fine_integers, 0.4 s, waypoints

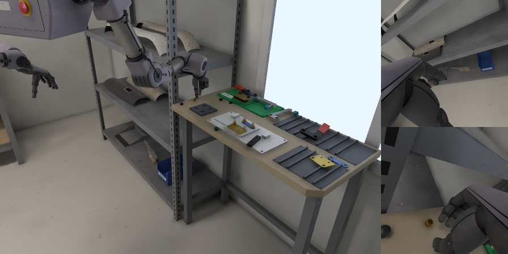R 586 -293 40, 0 0 -100, 97 25 0, 27, tips 15 26 124, 22 68 125, 5 68 125, -11 40 66, -27 38 59. L 180 299 115, 0 0 -100, -100 0 0, 96, tips 15 12 123, 26 -105 124, 5 -106 125, -16 -106 122, -40 -102 103. Base. Camera -698 -819 628, 80 35 -49, 40 -92 0
58619,-29282,4008,19205,24829,-45,2671,1462,2597,12413,2231,6754,12508,500,6783,12484,-1130,3998,6589,-2709,3783,5931,17957,29937,11548,22222,-22192,-35,9600,1502,1199,12309,2592,-10544,12443,500,-10621,12529,-1612,-10634,12168,-3973,-10203,10318,0,0,0

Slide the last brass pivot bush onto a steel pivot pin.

59993,-27094,676,19195,24806,-45,3228,1469,2299,12411,2252,7079,12538,500,7069,12484,-1134,3998,6599,-2714,3779,5915,17985,29991,11571,22227,-22192,-34,9600,1500,1196,12309,2592,-10541,12444,500,-10618,12530,-1612,-10633,12168,-3972,-10202,10319,2,5,0
